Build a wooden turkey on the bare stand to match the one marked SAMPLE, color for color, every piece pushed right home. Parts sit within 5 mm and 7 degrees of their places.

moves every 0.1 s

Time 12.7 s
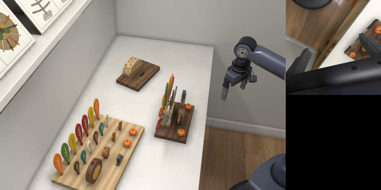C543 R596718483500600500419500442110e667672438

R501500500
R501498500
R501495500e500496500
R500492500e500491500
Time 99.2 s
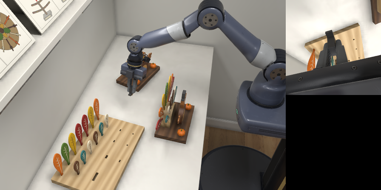C543 R486737509487596477589500454013e565637509

R509488555501502500500
R510488554500502500500
R510488555500503500500
R509488555
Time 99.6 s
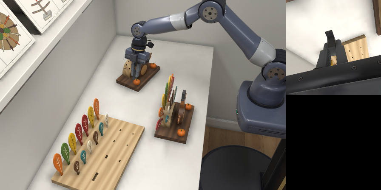C543 R491731536486596477587500450013e569636521

R509488554500502500500
R510489553500502500500
R510489553501502500500
R509489554501502500500
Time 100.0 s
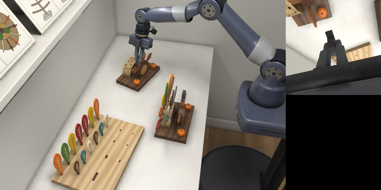C543 R494727557486596478585500448013e571640532

R509490552500502500500
R509492547500502500500
R507493539
R505496527
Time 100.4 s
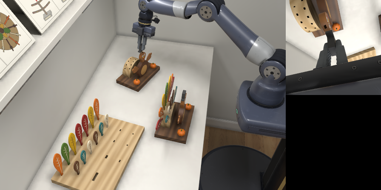C543 R499723580486597478584500446013e573649542

R504498517
R503499508
R501499502
hold
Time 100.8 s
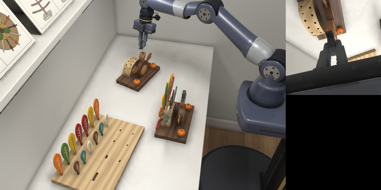C543 R499723585486597478584500445013e573652545

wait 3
R501499499
R501499498
hold
hold
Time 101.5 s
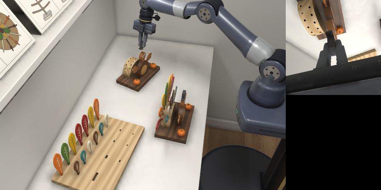C543 R499723584486597478584500445013e573651545

hold
R501502499
R501506498
R501508498499500500500
R501507499
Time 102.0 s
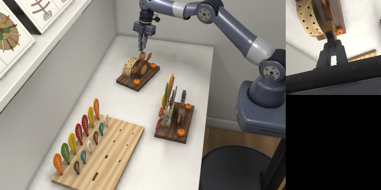C543 R499725584486596478584500445013e573652545

R501508500
R501508499
R501507499
R501506499
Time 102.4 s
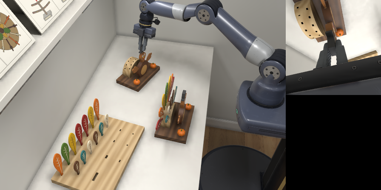C543 R499729584486596477584500445013e572653545

R501506500
R501505500
hold
hold
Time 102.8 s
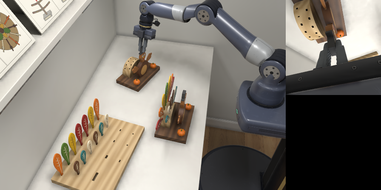C543 R499731584486596478584500445013e572654545

R501501500500500500513
R501500500
hold
R502496500
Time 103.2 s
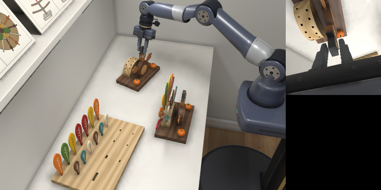C543 R499731584486596477584500446026e572654545

R503489501
R503481502500500500518
R502473499500502501500
R499470491500504501500
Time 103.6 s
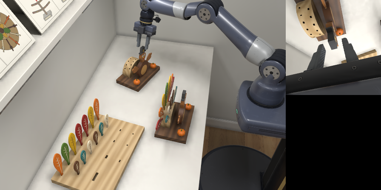C543 R500724584485596478583500444044e573651545

R491480473500508502500
R483493457499511502500
R480501450499513503500
R480505450499514503500
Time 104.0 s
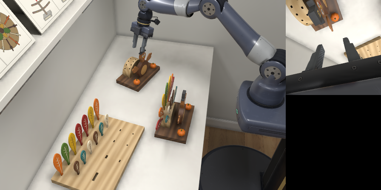C543 R493719569479596480574502433044e574640536

R480507450499516504500
R479508451499517504500
R479508451498517504500
R480509452498518504500
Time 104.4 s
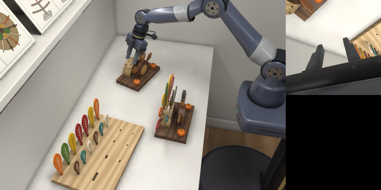C543 R485723551470594484558505418044e572634524

R480511453498519504500
R480510453499518504500
R480511453499518504500
R480511453498519505500
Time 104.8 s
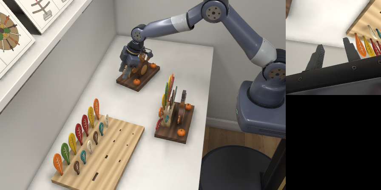C543 R475727530461592492533505406044e569633512

R481512454498519505500
R481512454499519504500
R481512454499519504500
R481513454498518504500
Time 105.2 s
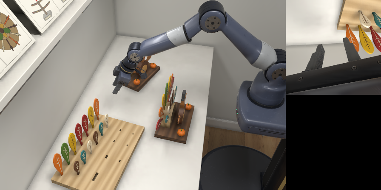C543 R465734508454589503502505400044e564637499

R480513454498517504500
R481513455499516504500
R482513454499516504500
R483513456499514504500
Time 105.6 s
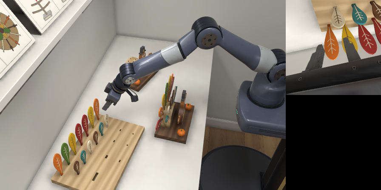C543 R456740488451586513477502403044e558647486

R485512462499511503500
R487511469499509502500
R492508478499506502500
R496505487500503501500
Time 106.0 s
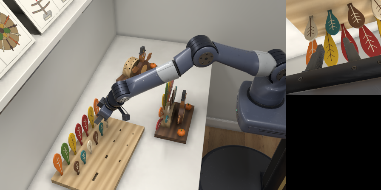C543 R450745474451585519464500407044e554659476

R499502495500501501500
R500500499
hold
hold
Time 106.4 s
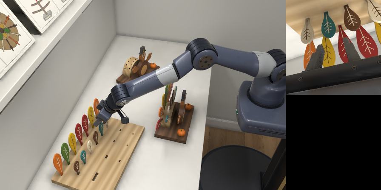C543 R449746472451585520463500407044e554660475

hold
hold
R501499502
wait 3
R501502502
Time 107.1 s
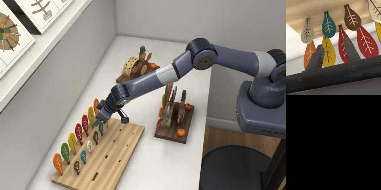C543 R449746472450585520463500407044e554660475

R501506502
R501510502
R501511502500500501500
R501511502
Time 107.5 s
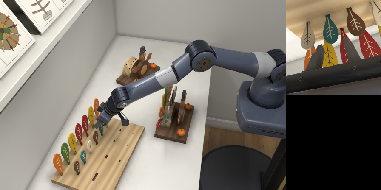C543 R449751473450584520463500407044e553662476

R502510501
R501509500
R501506500
R501502500
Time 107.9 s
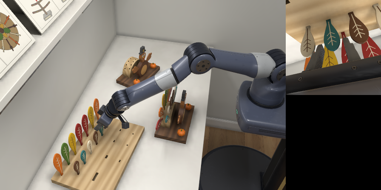C543 R449754473450584520463500407044e552665475

hold
R501500501500500500477
hold
R501499501
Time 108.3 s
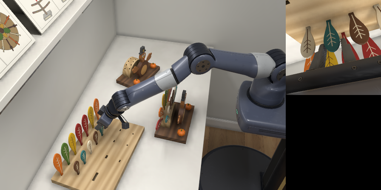C543 R449755473450584520463500407033e552665475

hold
hold
hold
R501489500
R501479500501500501500
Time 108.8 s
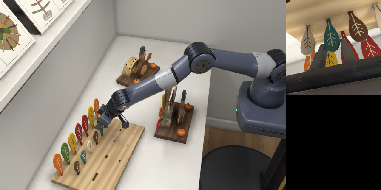C543 R449752473450584520463500407033e553664475

R502471500
R501467501500500500500
R497459503498500500500
R494454507497501501500
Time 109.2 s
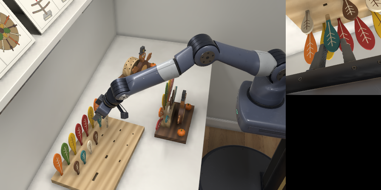C543 R448737474449584519463499407033e555656476

R494451514496501502500
R496451520495501503500
R499454528495501503500
R502458534495501502500
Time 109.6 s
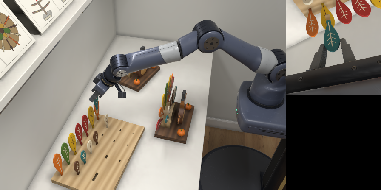C543 R447717483446583514462491408033e559646482

R505464541494502502500
R508472546494502503500
R511479548494502503500
R513483550493502503500
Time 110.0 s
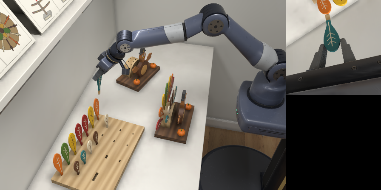C543 R450706500443582509460483410033e565635493

R513487550493501503500
R515491552493501504500
R516495551493502504500
R516498550493502503500
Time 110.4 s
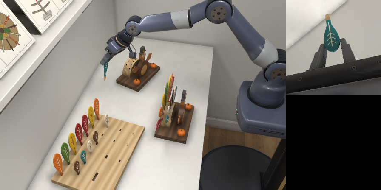C543 R457703525439579501459470414033e571629506

R517501551493502503500
R517503550493502504500
R518504551493502504500
R518506549493502503500
